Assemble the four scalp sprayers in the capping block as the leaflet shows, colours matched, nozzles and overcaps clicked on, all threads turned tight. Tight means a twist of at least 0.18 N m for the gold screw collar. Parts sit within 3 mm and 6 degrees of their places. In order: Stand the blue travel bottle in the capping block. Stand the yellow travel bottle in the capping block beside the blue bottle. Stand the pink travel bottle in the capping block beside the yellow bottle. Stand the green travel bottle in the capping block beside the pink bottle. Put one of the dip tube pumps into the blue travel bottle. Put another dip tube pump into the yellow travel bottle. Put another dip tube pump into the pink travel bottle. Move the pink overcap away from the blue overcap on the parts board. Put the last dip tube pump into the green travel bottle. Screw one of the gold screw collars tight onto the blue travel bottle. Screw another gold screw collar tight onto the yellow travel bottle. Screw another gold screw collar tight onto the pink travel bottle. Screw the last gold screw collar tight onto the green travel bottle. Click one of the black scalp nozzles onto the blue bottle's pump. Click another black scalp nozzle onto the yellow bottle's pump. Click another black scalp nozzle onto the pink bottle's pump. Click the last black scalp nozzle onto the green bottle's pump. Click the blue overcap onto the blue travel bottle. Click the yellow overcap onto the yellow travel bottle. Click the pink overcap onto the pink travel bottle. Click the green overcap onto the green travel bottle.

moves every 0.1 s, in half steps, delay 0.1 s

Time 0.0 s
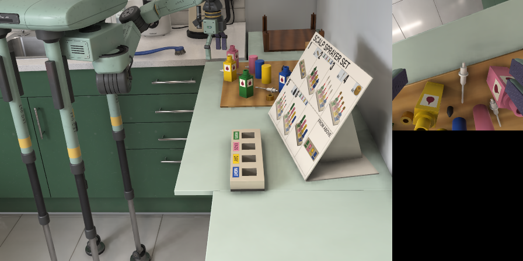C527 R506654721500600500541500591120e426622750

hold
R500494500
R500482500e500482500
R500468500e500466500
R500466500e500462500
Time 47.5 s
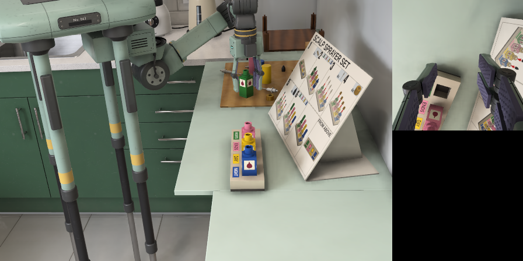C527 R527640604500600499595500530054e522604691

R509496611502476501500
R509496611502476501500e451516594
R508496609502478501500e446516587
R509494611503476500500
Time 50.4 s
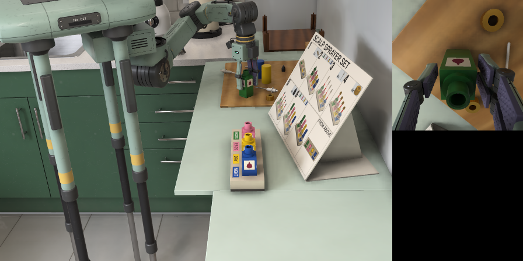C527 R531661659500600500575500566050e488618736

R500500500500500500460
R500500500500500500464
hold
hold
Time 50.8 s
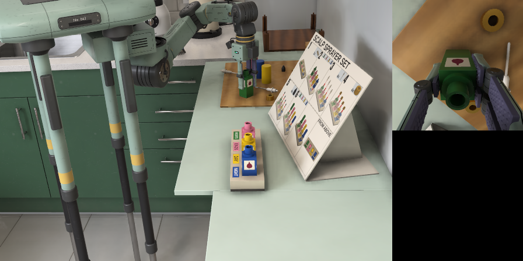C527 R531661659500600500575500566035e488619736

hold
hold
R499478492500502500500
R499458479500504500500
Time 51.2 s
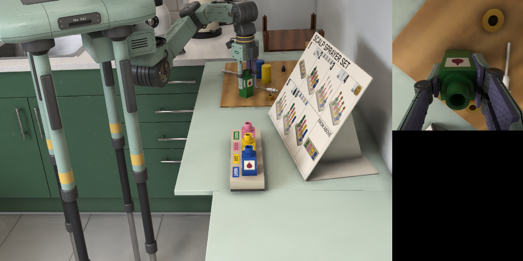C527 R531661659500600500575500566035e488618735

R497458446500512500500
R495474417500522500500e557466451
R493484400500526500500e567466438
R492488394500528500500e570470431
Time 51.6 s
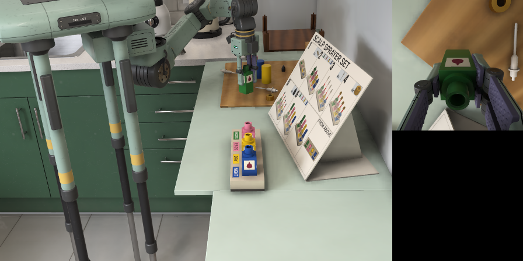C527 R530654646500600501582500557035e498611726

R493488393498528499500e570476425
R494490395497526500500e563478420
R492490394497526500500e563486414
R492490397498526499500e572510409
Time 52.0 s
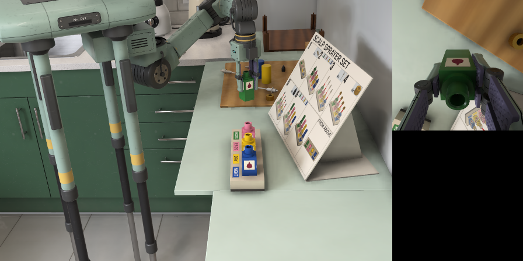C527 R529652624500600501591500540035e513606708

R492490397498528499500e569514404
R492490397500528500500
R492488397500526500500
R492488397498526499500
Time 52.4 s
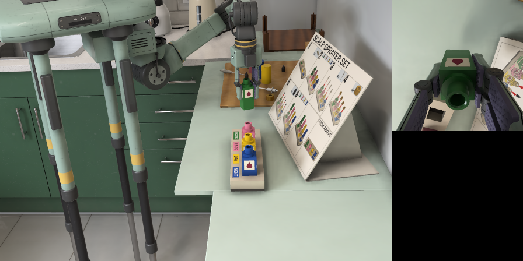C527 R527650605500600501597500524035e523607692

R494490395498526499500e524492399
R494492395498526499500e515492400
R493494400498526499500e511498402
R495502407497524500500e510504411
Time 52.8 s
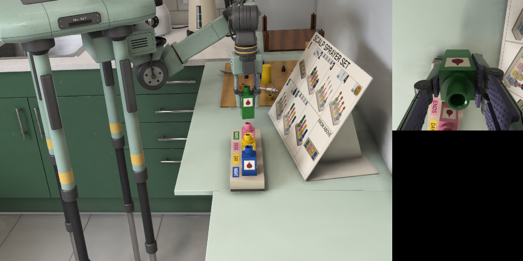C527 R526648583500600501600500505035e528606671

R497520439497516500500
R500534472498508499500
R501526493
hold
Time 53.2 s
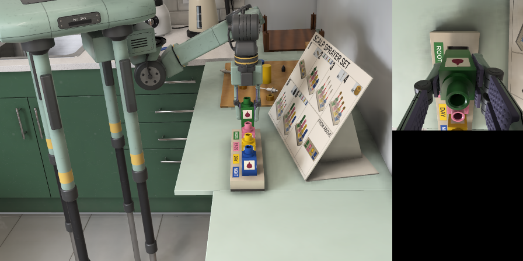C527 R525651569500600501600500493035e530608657

hold
hold
R500512503
R500526503500502500500
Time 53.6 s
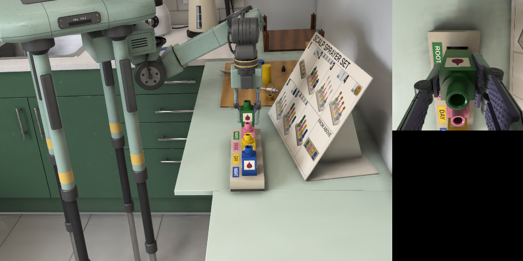C527 R525652569500600500600500493035e530608657

R502534501
R500534500500500500500
R500528500e502506504
R500520500
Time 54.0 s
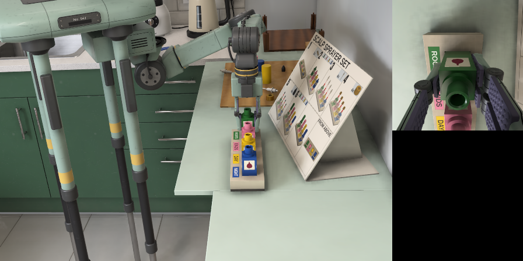C527 R525660569500600500600500492035e532612658

R500508500
hold
hold
R500500500500500500519
